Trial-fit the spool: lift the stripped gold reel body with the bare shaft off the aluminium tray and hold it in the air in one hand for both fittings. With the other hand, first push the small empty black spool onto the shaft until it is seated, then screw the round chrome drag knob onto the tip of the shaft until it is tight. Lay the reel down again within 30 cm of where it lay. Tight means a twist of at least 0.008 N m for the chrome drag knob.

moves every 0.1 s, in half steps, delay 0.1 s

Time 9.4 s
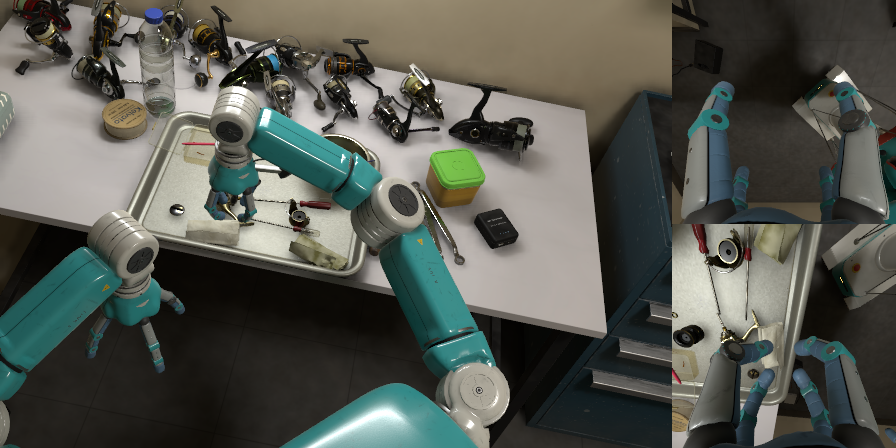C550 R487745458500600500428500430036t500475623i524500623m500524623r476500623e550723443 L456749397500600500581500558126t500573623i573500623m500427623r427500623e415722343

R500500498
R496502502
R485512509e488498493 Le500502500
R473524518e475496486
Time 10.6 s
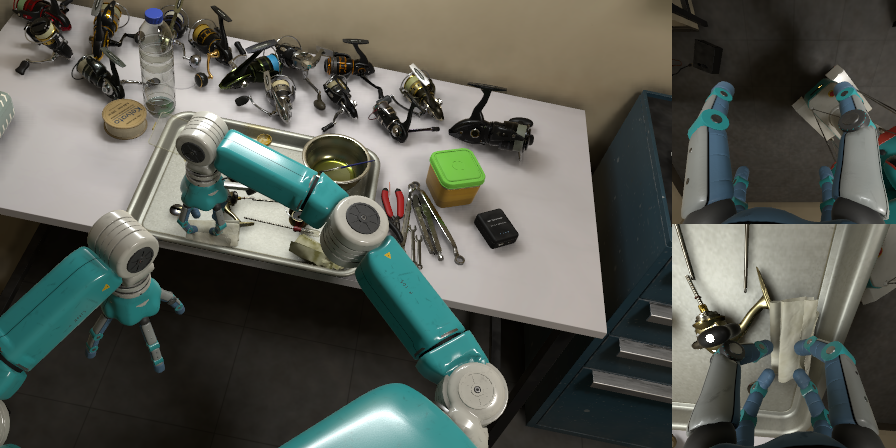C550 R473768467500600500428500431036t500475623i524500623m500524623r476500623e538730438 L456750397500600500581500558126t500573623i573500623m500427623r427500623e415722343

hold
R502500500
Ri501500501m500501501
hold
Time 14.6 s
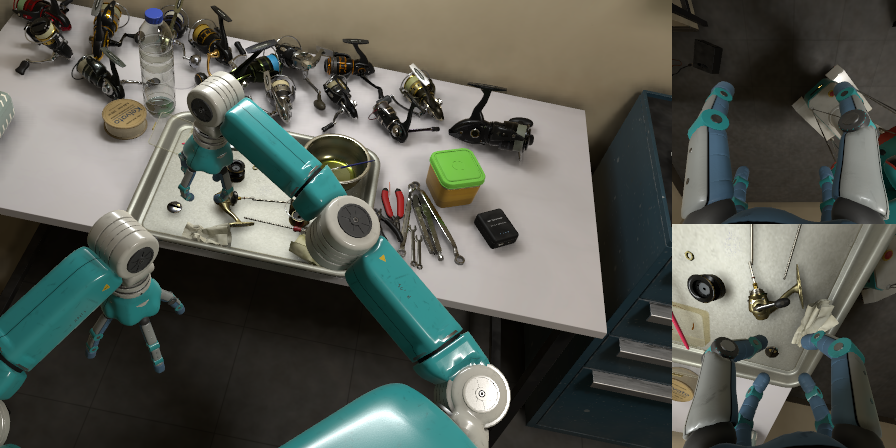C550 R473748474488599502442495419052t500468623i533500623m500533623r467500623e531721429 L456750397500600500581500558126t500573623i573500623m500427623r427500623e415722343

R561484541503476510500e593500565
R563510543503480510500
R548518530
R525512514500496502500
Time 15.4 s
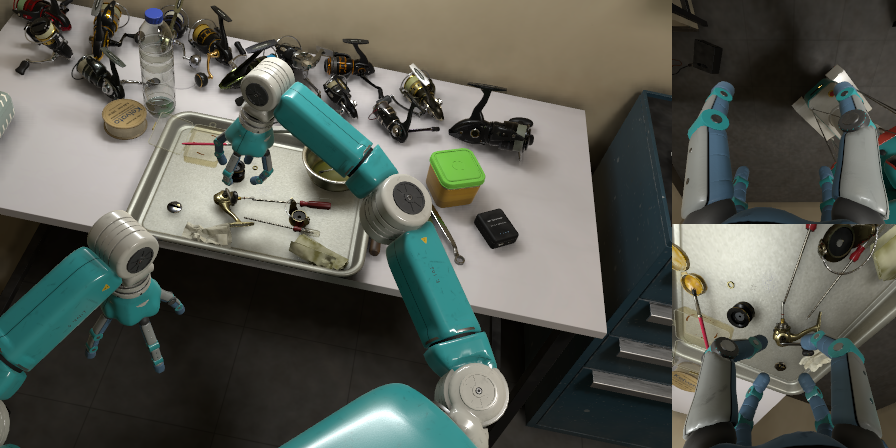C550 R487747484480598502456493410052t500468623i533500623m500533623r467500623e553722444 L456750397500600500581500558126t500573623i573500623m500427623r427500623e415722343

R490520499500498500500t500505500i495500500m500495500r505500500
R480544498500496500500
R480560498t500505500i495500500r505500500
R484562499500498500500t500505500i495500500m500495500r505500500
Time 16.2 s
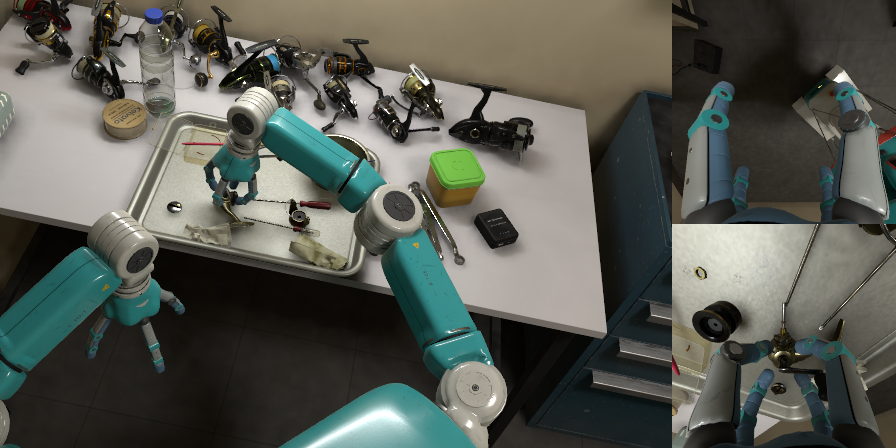C550 R482765484480598501458493409037t500475623i525500623m500526623r475500623e552731447 L456750397500600500581500558126t500573623i573500623m500427623r427500623e415722343

Rt500505498i493500498m500494498r507500498
Rt500498500i502500501m500502501r498500501
Rt500503501i498500501m500499501r502500501
R500494498i498500501m500498501r502500501
R498492498i496500501m500497501r504500501
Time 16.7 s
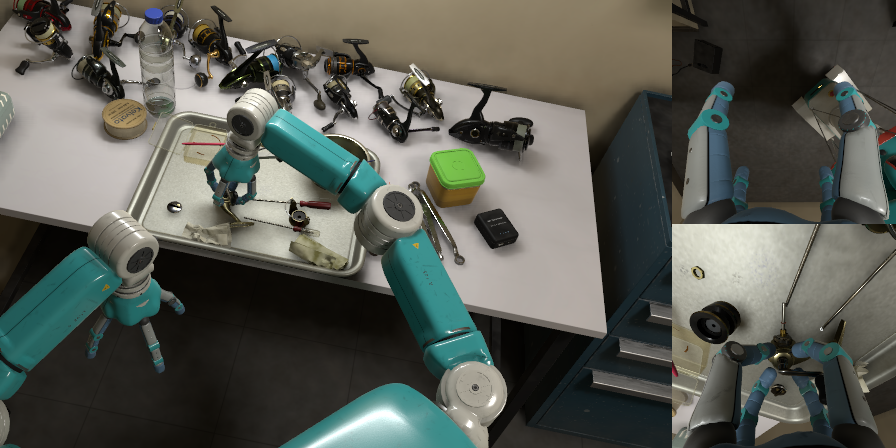C550 R482765484480598501458492409030t500479622i521500623m500522622r478500623e552731447 L456750397500600500581500558126t500573623i573500623m500427623r427500623e415722343

Rt500505500i495500500m500496500r505500500
Rt500506500i495500500m500496500r505500500
Rt500501500i499500500m500495500r506500500
Rm500495500r505500500
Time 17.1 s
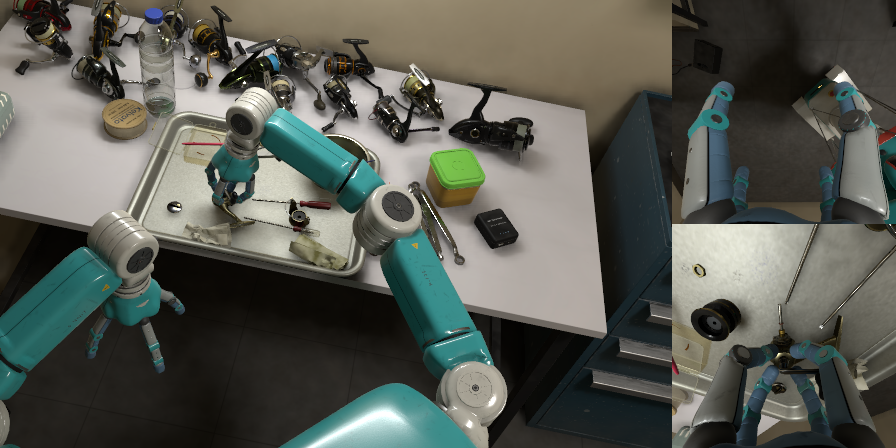C550 R482764484480598501458493409022t500483624i518500624m500518623r483500623e552731446 L456750397500600500581500558126t500573623i573500623m500427623r427500623e415722343

Rm500495500r505500500
Rm500495500r506500500
Rm500495500r501500499
R500496498t500502500i498500500m500498500r502500499
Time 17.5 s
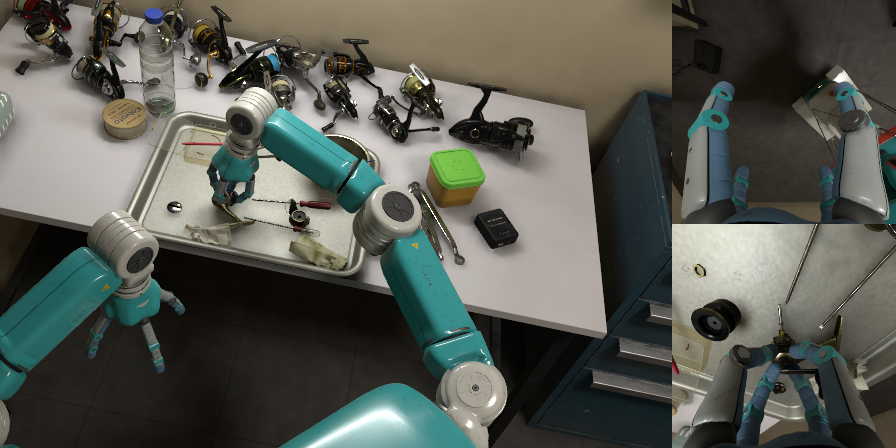C550 R482764484480598501458492409017t500483624i518500624m500513623r488500624e552731446 L456750397500600500581500558126t500573623i573500623m500427623r427500623e415722343

R502488498t500510495i486500493m500488493r514500492
R502476498t500518490i475500485m500477484r525500484
R500462498t500518490i476500485m500477484r525500483
R500456498t500512493i481500488m500484489r518500487
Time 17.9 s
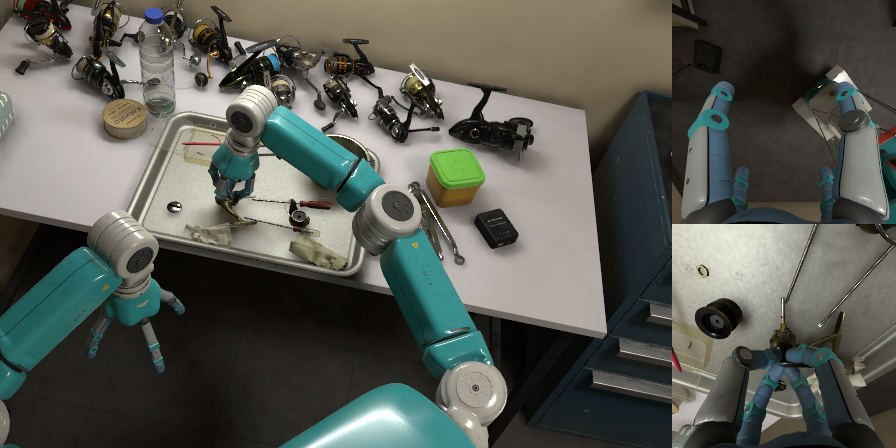C550 R482762484480598501458492409003t500489621i511500621m500506620r495500621e551730446 L456750397500600500581500558126t500573623i573500623m500427623r427500623e415722343

R502460498t500511494i481500488m500485490r518500488
R500470500t500513492i478500486m500482488r521500485
R500484498t500515491i476500483m500479484r524500482
Rt500517488i473500480m500476480r526500478
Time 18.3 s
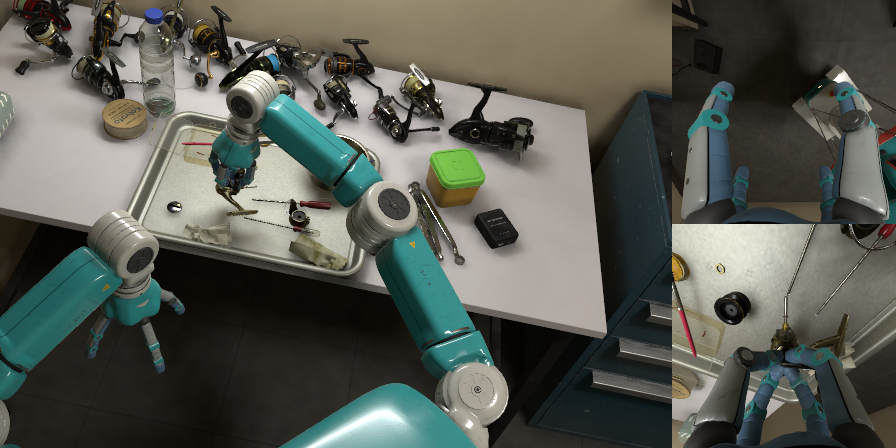C550 R482755484480598501459492409003t500490621i511500621m500506620r494500621e548726443 L456750397500600500581500558126t500573623i573500623m500427623r427500623e415722343

Rt500516489
hold
Rm500476481
hold
R502494498 L502496500t500496500i496500500m500504500r504500500
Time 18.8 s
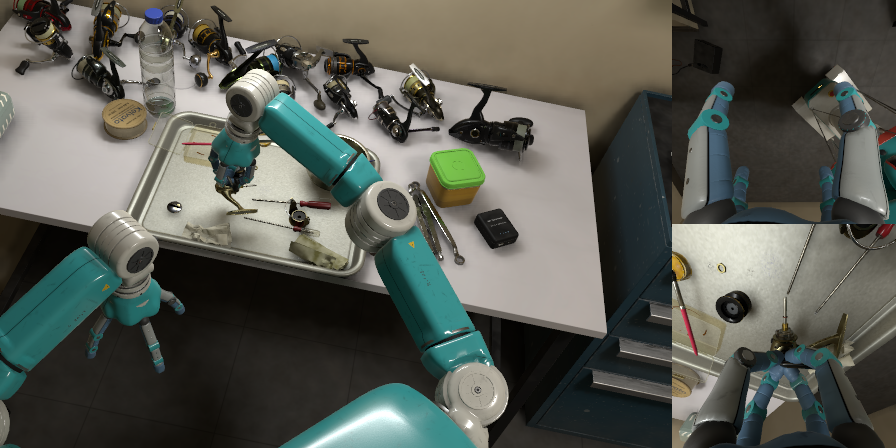C550 R482754483480598501459492409002t500490620i511500621m500506620r495500621e548726443 L456750397500600500581500558126t500573623i573500623m500427623r427500623e415722343

R504482496498494504500 L507492513505494492500t500488500i488500500m500512500r512500500e502496500
R507468492495486510500 L514488527511486485500t500488500i488500500m500512500r512500500e500488494
R511460489493478516500 L519484540516476473500t500490500i489500500m500511500r511500500e496496494
R513454487493472519500 L524482548521468463500t500493500i489500500m500511500r511500500
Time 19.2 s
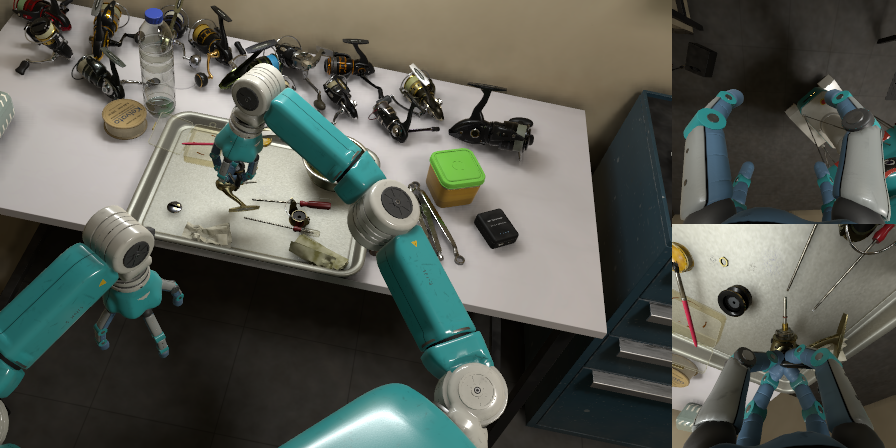C550 R482750483475597497466488407002t500490620i511500621m500506620r495500621e549725443 L458748402508599506576490564109t500561623i561500624m500439624r439500624e416721343

R513460487492470521500 L522486550521466457500t500495500i489500500m500511500r511500500
R515462487492468523500 L521486546520466453500t500495500i489500500m500511500r511500500
R517464485492468525500 L521484542516466449500t500495500i489500500m500511500r511500500
R517468485494470526500 L521484540514468449500t500493500i489500500m500511500r511500500
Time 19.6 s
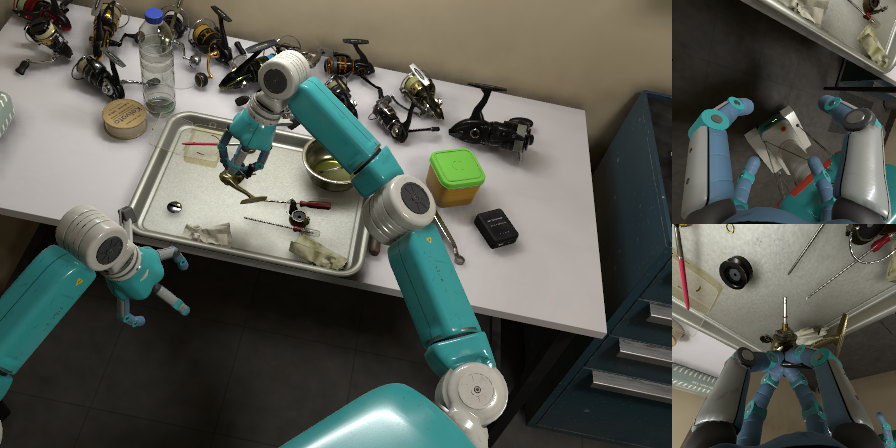C550 R485742480461591484492479403002t500490620i511500621m500506620r495500621e555724446 L464745413536589526549458576090t500554624i549500623m500451623r451500623e413726342

R517472485494472526500e537506513 L519488538512470447500t500492500i488500500m500512500r512500500
R519472485496472528500 L519488536508472446500t500491500i495500500m500505500r505500500
R519472483498472530500 L517488535506474444500t500491500i495500500m500505500r505500500
R519476485498474530500 L519490536504478442500t500490500
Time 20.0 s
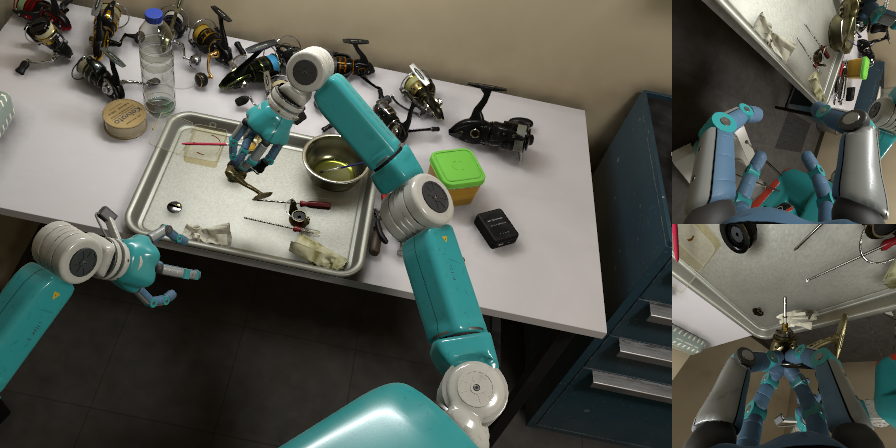C550 R489735476449581471518477404002t500490620i511500621m500506620r495500621e564726449 L468742422560566544509440579070t500545624i539500624m500461624r461500624e409735339

R519474485498474530500 L519490536505480440500t500497499i492500498m500508498r508500498
R521474484500474530500 L521488536502482442500t500490497i481500495m500519495r519500495
R523476482500476532500 L521488536501486440500t500496499i495500499m500505499r505500499
R523476482500478532500 L521488538501490440500t500498500i505500501m500495501r495500501
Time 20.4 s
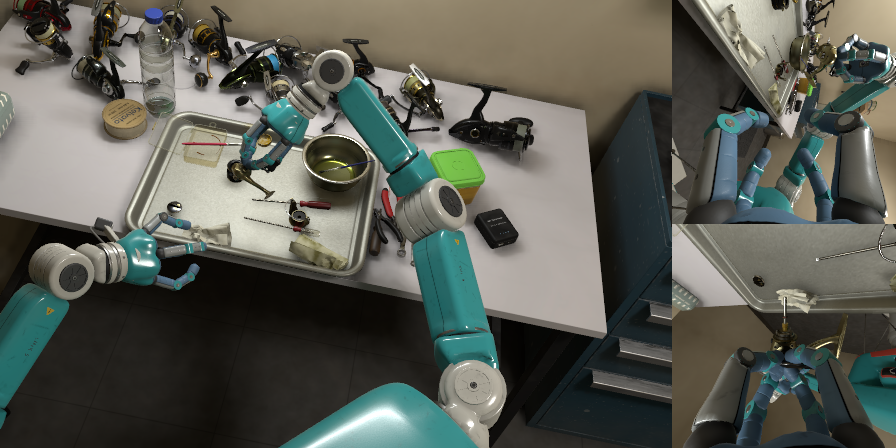C550 R493730473438567459541483411002t500490620i511500621m500506620r495500621e571730452 L473739431576534555470443576049t500535622i527500621m500473621r473500621e408749339

R523474482502478532500i473501480 L521488540501492440500
R526472480501480534500i473501480 L523488540501496438500
R530472478501482534500i473501480 L527488542499500438500t500501501
R530470478504484532500i473501480e538522505 L529486546499504440500
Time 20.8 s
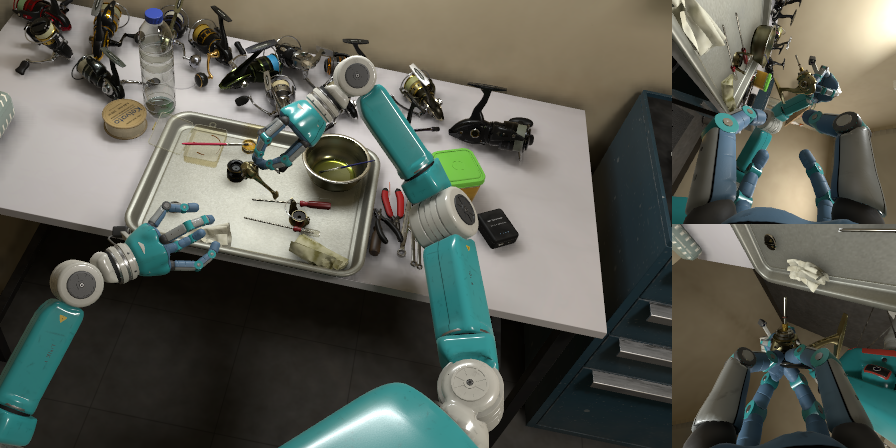C550 R498725469431550449557496418002t500490620i511500621m500506620r495500621e578737454 L477736440581496558444463575057t500535623i535500623m500465623r465500623e414766344

R523474482502488522500i473501480 L530482548500506444500
R515482485501494514500i473502480 L528484548500506450500
R509488491i473502480 L523486538501506464500
R504494496500498502500i473502479 L518490525500504476500
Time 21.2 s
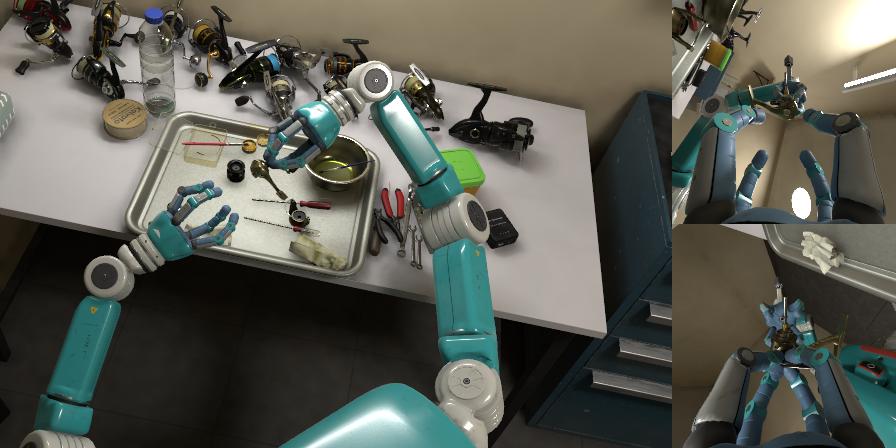C550 R503720465427540444563507423002t500490620i511500621m500506620r495500621e585741455 L483732451575464555438488578058t500536623i535500623m500465623r465500623e431780355

Ri473502479 L509492511501502488500
Ri473502479 L504496502
Rt501515490i473502479
Ri473502479
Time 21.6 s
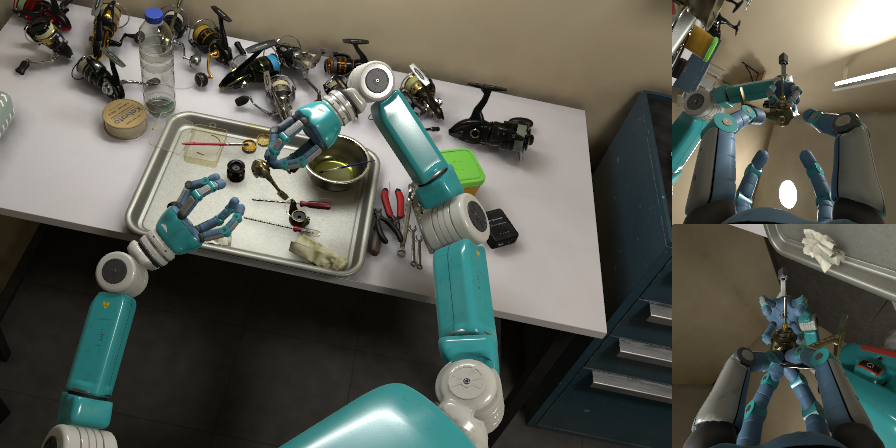C550 R503720465428540444564506423002t500490621i511500621m500506620r495500621e585741455 L485732454573458553438492578058t500536623i535500623m500465623r465500623e439782358

Ri473502479
Ri473502479
Rt501515490i473502479
Rt501515490i473502479
Rt501515490i473502479 L500494496
Rt501515490i473502479 L500492496
Rt501515490i473502479
Rt501515490i473502479
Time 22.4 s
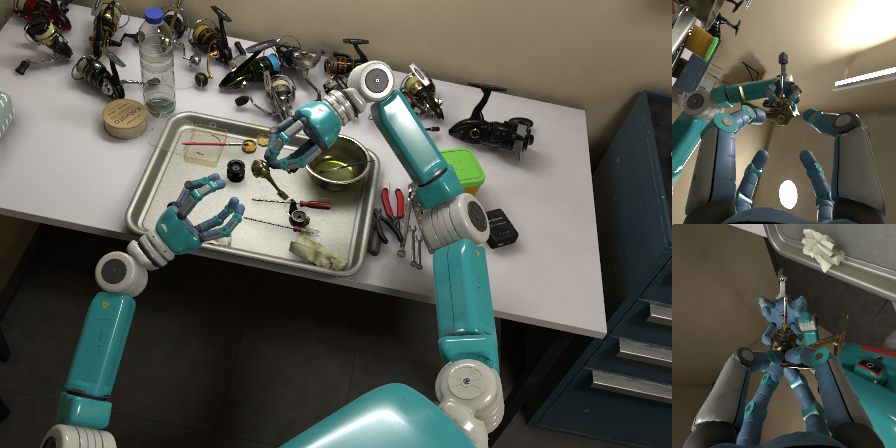C550 R503720465428540444564506423002t500490621i511500621m500506620r495500621e585741455 L484731454573458553438492578058t500536623i535500623m500465623r465500623e438782358

Rt501515490i473502479
Rt501515490i473502479
Rt501515490i473502479 L512488501498500500500
Rt501515490i473503479 L532476506
Rt501515490i473503479 L545466515498498500500
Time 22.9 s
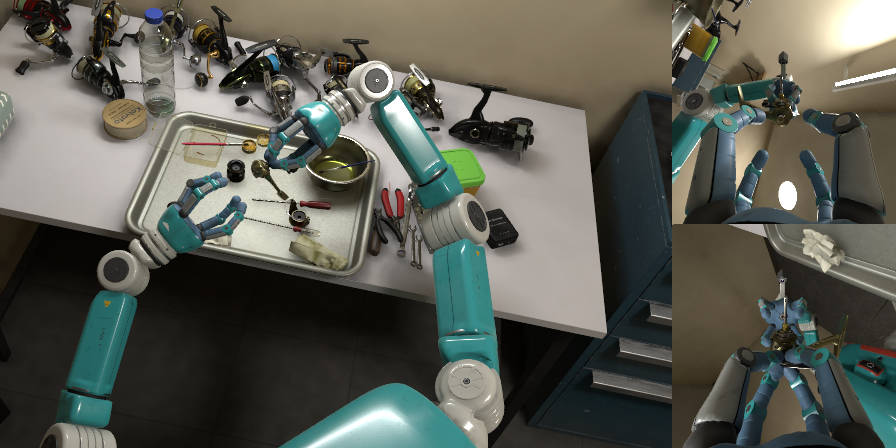C550 R503720465428540444564506423002t500490621i511500621m500506620r495500621e585741455 L486730454573458554438493578058t500536623i535500623m500465623r465500623e438781358

Rt501515490i473503479 L548466524
Rt501515490i473503479 L542472525
Rt501515490i473503479 L535478521
Rt501515490i473503479 L521486512
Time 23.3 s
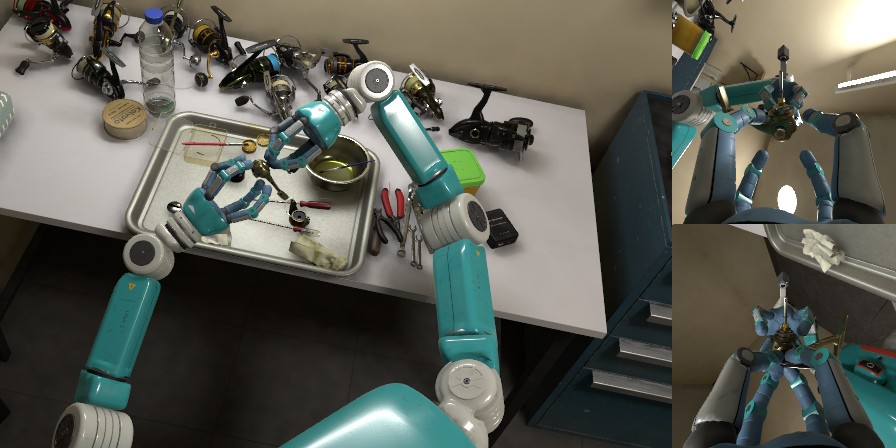C550 R503720465428540444564506423002t500490621i511500621m500506620r495500621e585741455 L496724459573459555438494578058t500536623i535500623m500465623r465500623e444775364

Rt501515490i473503479
Rt501515490i473503478 L502496500
Rt501515490i473503478
Rt501515490i473503478
Rt501515490i473503478
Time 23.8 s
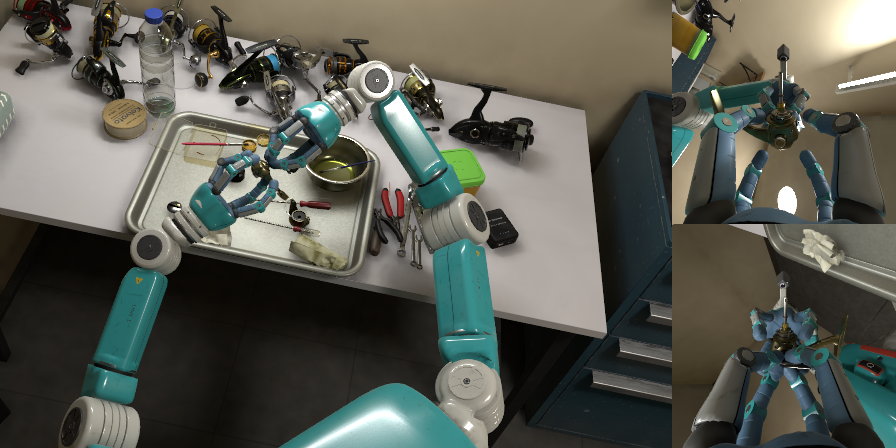C550 R503720465428540444564506423002t500490621i511500621m500506620r495500621e585741455 L498723461573458555438494578058t500536623i535500623m500465623r465500623e446773365

Rt501515490i473503478
Rt501515490i473503478 L500498498500500498500t500491500i492500500m500508500r508500500
Rt501515490i473503478 L502498498502500496500t500487500i488500500m500512500r512500500
Rt501515490i473503478 Lt500487500i488500500m500512500r512500500
Rt501515490i473503478 Lt500494499i495500500m500510500r510500500
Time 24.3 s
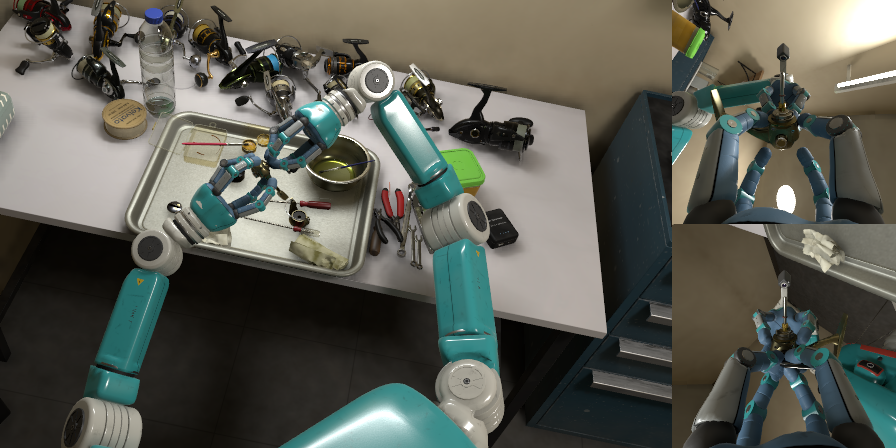C550 R503720465428540444564506423002t500490621i511500621m500506620r495500621e585741455 L498723461572457554438494578041t500527624i529500623m500472623r472500623e447774365

Rt501515490i473503478 Lt500500499i503500500m500505500r505500500
Rt501515490i473503478 Lt500497499i496500499m500501500r501500500
Rt501515490i473503478 Lt500487496i483500494m500512495r512500495
Rt501515490i473503478 Lt500478491i471500487m500523487r523500487
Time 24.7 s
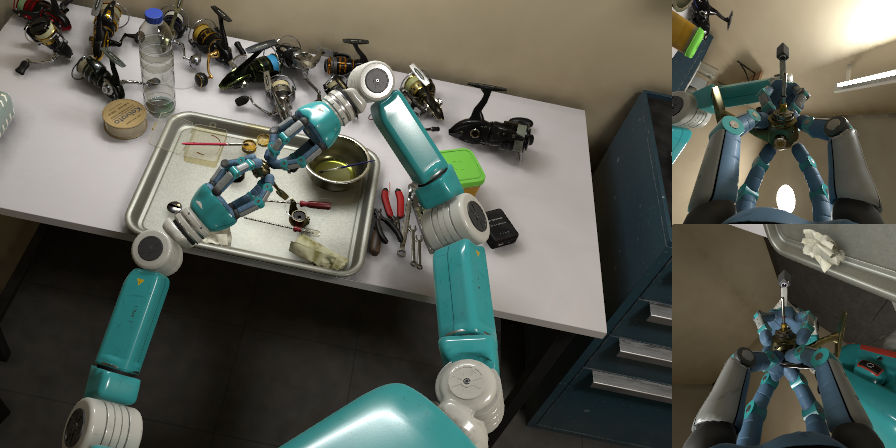C550 R503720465428540444564506423002t500490621i511500621m500506620r495500621e585741455 L498723461572457554438494578034t500525624i528500624m500478623r478500623e447774366

Rt501515490i473504478 Lt500474486i465500480m500529481r529500481
Rt501515490i473504478 Lm500527483r523500485
Rt501515490i473504478 Lt500481490i473500486m500518490r514500492
Rt501515490i473504478 Lt500482491i474500487m500517491r512500493
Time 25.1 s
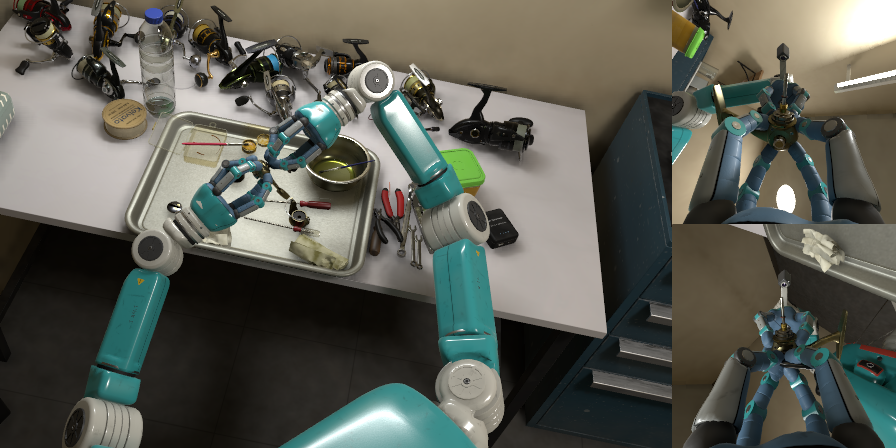C550 R503720465428540443564506423002t500490621i511500621m500506620r495500621e585741455 L498723461572457554438494578027t500523623i526500623m500482621r485500620e447774366

Rt501515490i473504478
Rt501515490i473504478 Lm501517491r513500493
Rt501515490i473504478
Rt501508496i485502491m500487492r515500491
Rt500499500i499500500m500499500r501500500
Rt500499500i501500500m500501500r499500500
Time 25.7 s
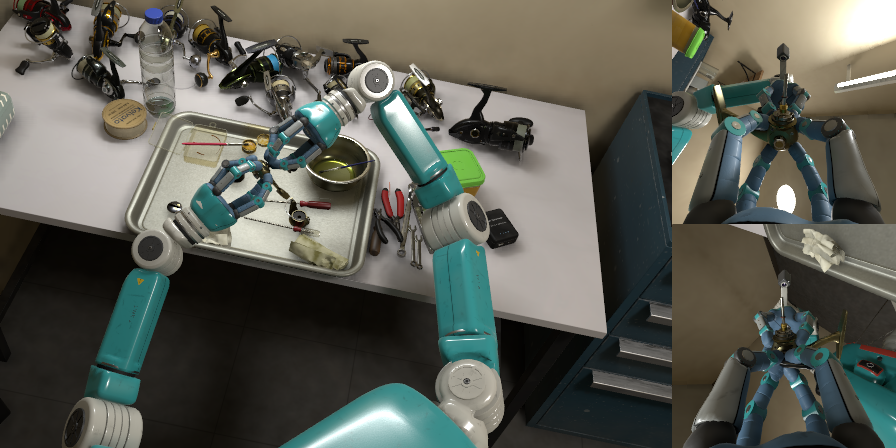C550 R503720465428540443564506423003t500490621i511500621m500506620r494500621e585741455 L498723461572457554438494578028t500523623i526500623m500482621r484500620e447774366

Rt500498500i503500500m500502500r498500500
Rt500497499i503500499m500504499r496500499 Lm501517491r513500494
Rt500491500i508500500m500511501r487500500 Lm502517491
Rt500491501i509500501m500513502r486500501 Lm502517491
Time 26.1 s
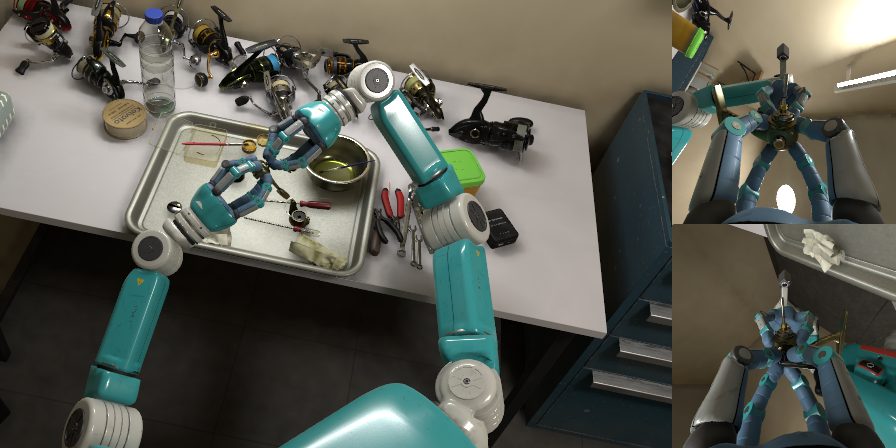C550 R503720465428540444564506423009t500486621i514500621m500509620r491500621e585741455 L498723461572457554438494578028t500523623i526500623m500482621r484500620e447774366

Ri507500502 Lm502517491
Rt500497502m500507502 Li474501487m502517491r513501494
Rr497500501 Li474501487m502517491r513501494
Rt500499501 Li474501487m502517491r513501494
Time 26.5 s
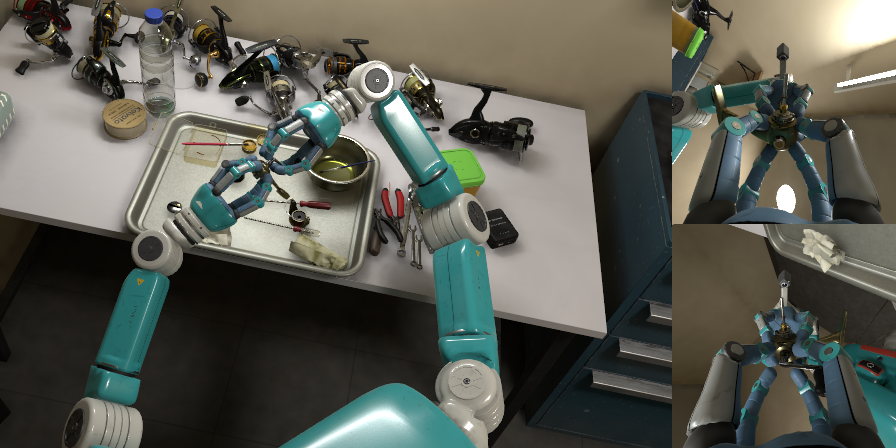C550 R503720465428540444564506423030t500478623i522500623m500521623r478500622e585741455 L498723461572457554438494578028t500523623i526500623m500482621r484500620e447774366

R502496498 Li474501487m502517491
Rm500501500 Li474501487m502517492r513501494
R502496500 Li474501487m503517492r513501494
R502496500 Li474501487m503517491r513501493
Li474501487m503517491r512501494
Li474501487m503517491r512501494
Li474501487m503517491r512501494
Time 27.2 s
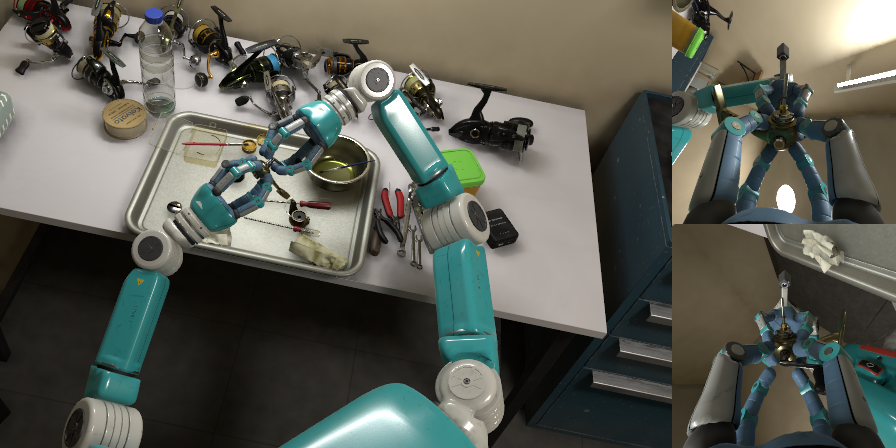C550 R503720466428540444564506423032t500477623i522500623m500522623r478500623e585741455 L498723461572457554438494578028t500523623i526500623m500481622r484500621e447774366

Li474501487m503517491r512501494
R510492505t500492500i509500500m500508500r491500500 L495500492i474501487m503517491r512501494
R523484516t500488500i513500500m500512500r488500500 L481508481i474501487m503517491r512501494
R526488530497506492500r489500500 L466514471504496506500i474501487m504517491r512501494
R518502548490518475500i507500500 L461516463511486519500i474501487m504517491r512501494
